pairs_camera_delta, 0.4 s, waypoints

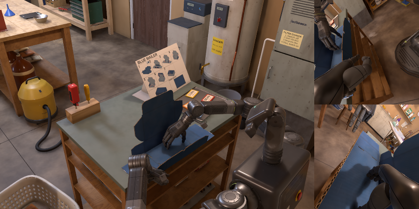R 98 208 1492, -8 78 63, -85 28 -45, 84, tips 14 -3 124, 19 97 125, 4 95 125, -12 97 122, -28 96 107. L -18 370 1227, -11 90 43, -56 31 -77, 46, tips 53 -88 72, 27 -145 96, 5 -154 102, -9 -33 67, -23 -33 62. Base. Camera 1874, 2 -83 -55

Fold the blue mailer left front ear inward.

R: position x=+2 y=+11 z=+7 rotation rx=+0.0 ry=+0.3 rz=-1.0 grip=-3 thumb thumb_x=+1 thumb_y=+3 thumb_z=+0 index index_x=+2 index_y=-1 index_z=+1 middle middle_x=+0 middle_y=+1 middle_z=+0 ring ring_x=+0 ring_y=+0 ring_z=+0 little little_x=+0 little_y=+2 little_z=+0 | L: position x=-50 y=-17 z=+24 rotation rx=-3.0 ry=+1.7 rz=+4.7 grip=-1 index index_x=+0 index_y=-1 index_z=-2 middle middle_x=+0 middle_y=+0 middle_z=+1 ring ring_x=+0 ring_y=+0 ring_z=+0 little little_x=+0 little_y=+0 little_z=+0 | base forward=+0 left=+0 turn_left=+0.0
